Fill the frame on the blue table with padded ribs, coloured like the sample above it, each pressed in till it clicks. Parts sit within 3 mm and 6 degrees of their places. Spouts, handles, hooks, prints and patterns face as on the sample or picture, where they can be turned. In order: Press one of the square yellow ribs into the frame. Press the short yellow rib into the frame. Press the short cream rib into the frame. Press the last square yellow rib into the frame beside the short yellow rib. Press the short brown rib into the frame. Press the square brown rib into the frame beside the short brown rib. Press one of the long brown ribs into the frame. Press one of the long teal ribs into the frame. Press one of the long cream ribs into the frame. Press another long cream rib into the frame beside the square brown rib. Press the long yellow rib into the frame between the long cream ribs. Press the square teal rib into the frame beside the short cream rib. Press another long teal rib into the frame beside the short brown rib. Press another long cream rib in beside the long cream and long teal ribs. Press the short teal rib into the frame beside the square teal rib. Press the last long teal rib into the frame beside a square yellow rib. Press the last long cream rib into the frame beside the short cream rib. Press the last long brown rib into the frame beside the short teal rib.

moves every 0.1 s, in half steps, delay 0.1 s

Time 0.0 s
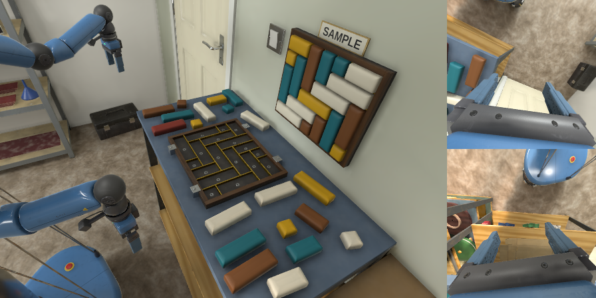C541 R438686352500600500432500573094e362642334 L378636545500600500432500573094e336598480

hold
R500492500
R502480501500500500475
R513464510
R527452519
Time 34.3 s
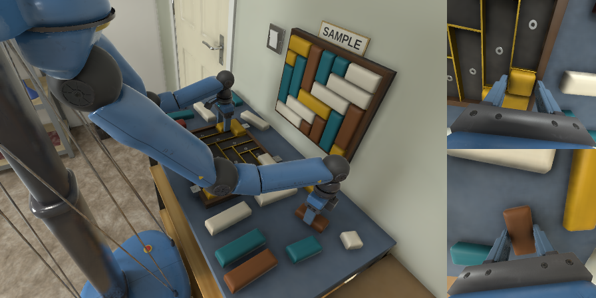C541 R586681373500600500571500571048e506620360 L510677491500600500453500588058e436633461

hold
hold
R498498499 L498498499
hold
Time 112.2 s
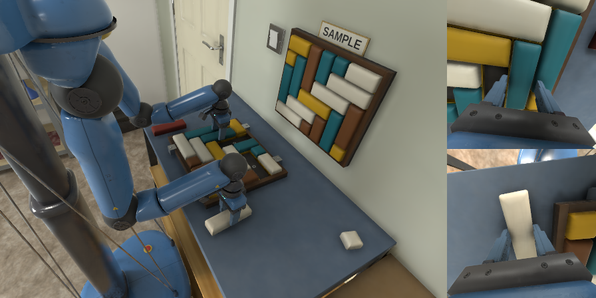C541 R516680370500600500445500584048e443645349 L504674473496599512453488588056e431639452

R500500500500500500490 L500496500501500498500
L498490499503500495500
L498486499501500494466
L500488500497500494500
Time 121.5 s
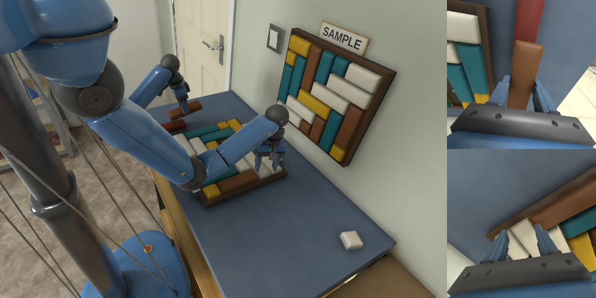C541 R550669414500600500400500493062e485634375 L466662500517598514456495590048e401645449

R527500440500536500500 L562500463495500497500
R529500441498536499500 L562500463495500497500
R530500439498536499500 L565502462494498499500
R530500439500538500500 L565502462
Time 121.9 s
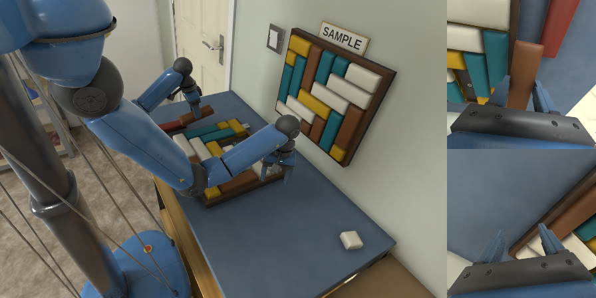C541 R556669400500600500402500520069e487635369 L480663491518598510455499589048e408645452

R530498439500538500500 L565502462495500502500
R528494438500536500500 L565502462495500502500
R527494440500536500500 L564502464494498503500
R527494440500536500500 L564502464494498503500
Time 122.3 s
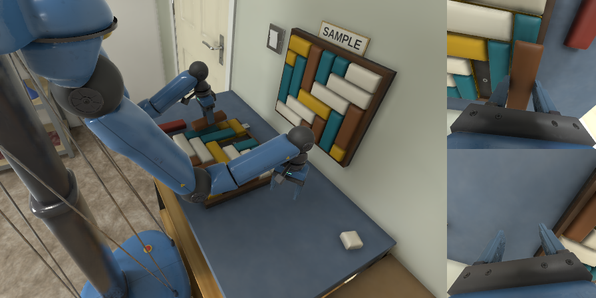C541 R564668385500600500414500550069e491634363 L497663482515599506454502589048e421642454

R528494438498536499500 L565504462495500506500
R528492438498536499500 L565506462495500509500
R530490439500538500500 L565508462496498512500
R529490441500538500500 L564510464495498513500
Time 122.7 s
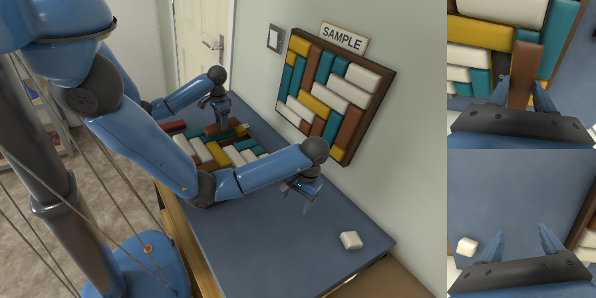C541 R569667373500600500429500570069e493633360 L509665474509600503454502589048e431639455

R525494448500536500500 L558508467495500513500
R521496455500534500500 L549506471496500512500
R511496470500526500500 L533504481
R506496485500516500500 L516502490
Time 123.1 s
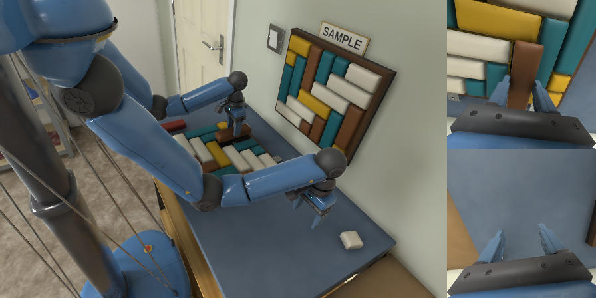C541 R574666362500600500450499586069e498630356 L522667468499600500453499588048e445632455

R501498494
hold
R500498500498500499500
R500500500
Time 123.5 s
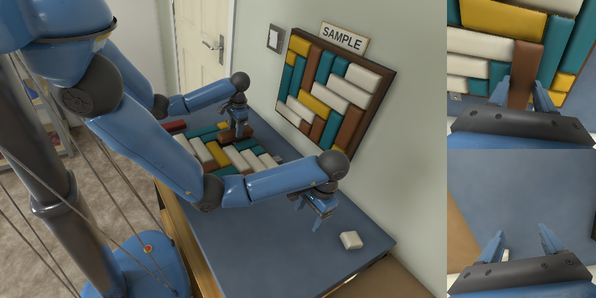C541 R575665361500600500454500589069e499630355 L523667467500600500453500588048e447631454

hold
hold
L500506500
L500512500500498500500
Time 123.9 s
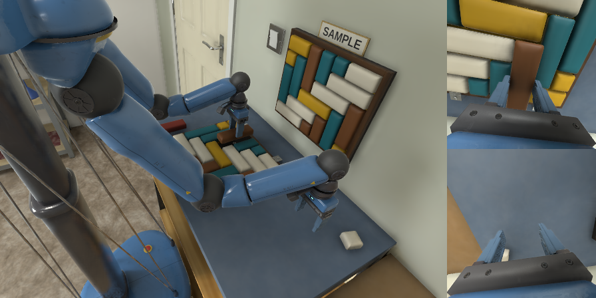C541 R575666361500600500454500589069e499630355 L523667467500600500453500588048e447631454

L498518499
L497520501
L500518500
L500514500
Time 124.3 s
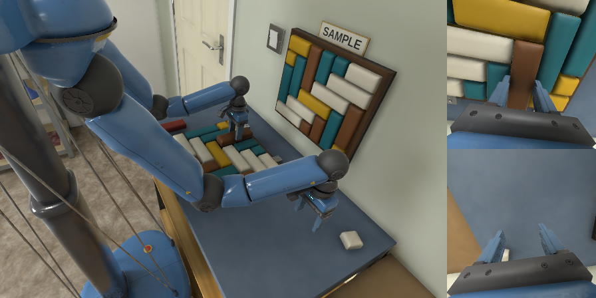C541 R575666361500600500454500589069e499630355 L523671467500600500452500588048e446632454

L500510500
L500506500500500500510
L500502500500500500508
L500500500
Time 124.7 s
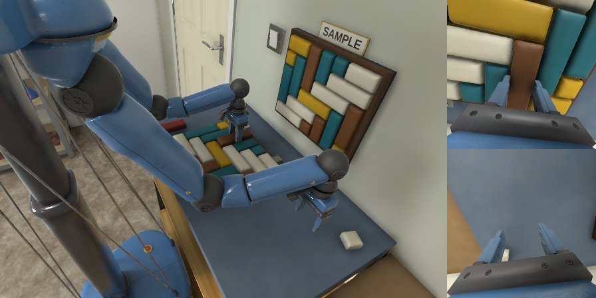C541 R575666361500600500454500589069e499630355 L523674467500600500452500588048e446632454

hold
hold
hold
hold
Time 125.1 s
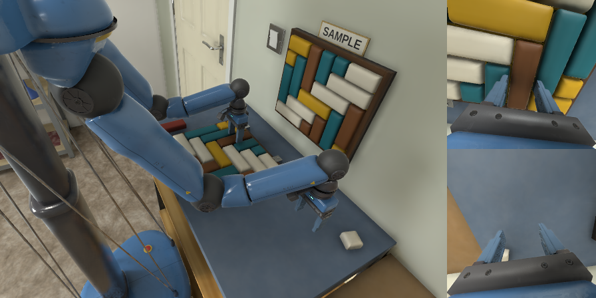C541 R575666361500600500454500589069e499630355 L523674467500600500452500588056e446632454

L500498500
L500496500500500500466
L498494499
L498494499
L498496499
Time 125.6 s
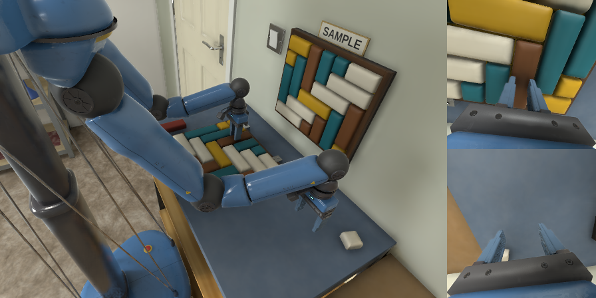C541 R575666361500600500454500589069e499630355 L523673467500600500452500588022e446632454

hold
hold
hold
L500508500
L497518501
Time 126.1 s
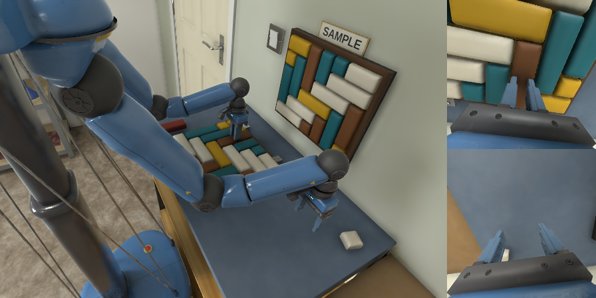C541 R575666361500600500454500589069e499630355 L523672467500600500452500588022e446632454

L496528500
L494538499
L493542501
hold
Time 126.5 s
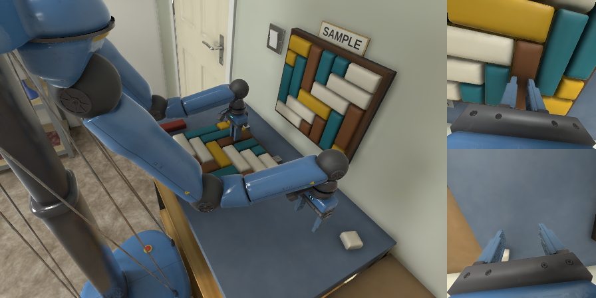C541 R574665361500600500454500589069e499630355 L523674467501600501452500588022e445632454

L496520500
L499496502
L498488504
L495482506
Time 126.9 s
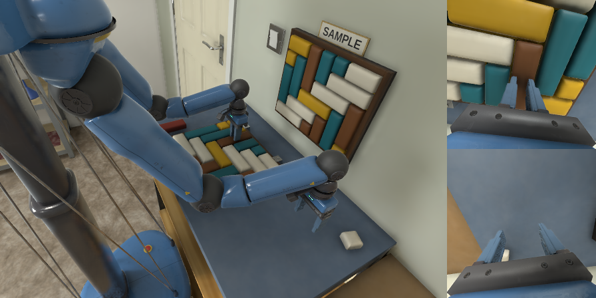C541 R575666361500600500454500589069e499630355 L523674467500600500452500588022e446632454

L484480518
L473478538500500500540
L462484564500500500540
L456492583500500500540
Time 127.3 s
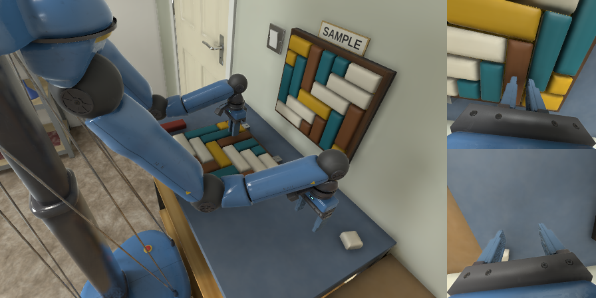C541 R575665361500600500454500589069e499630355 L520670472500600500452500588022e444632456

L451498594499502502540
L447502597500502500529
L444504595
R498498499 L445502593
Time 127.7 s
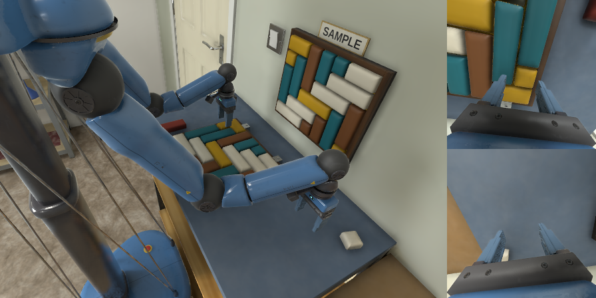C541 R575666361500600500454500589069e499630355 L509669491500600500453500588069e438634463

L446500594
L446498594
L446494594
L448492595
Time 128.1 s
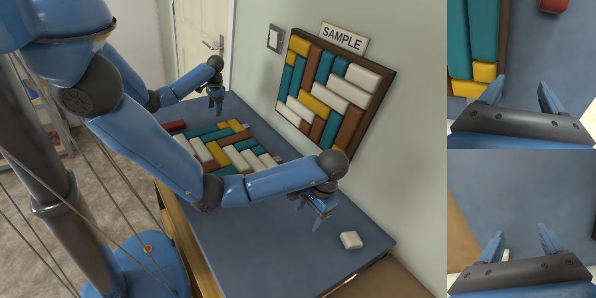C541 R575665361500600500454500589069e499630355 L497669512500600500453501588069e434635470

L447488597
L447484592
L452486583502502501500
L459490569
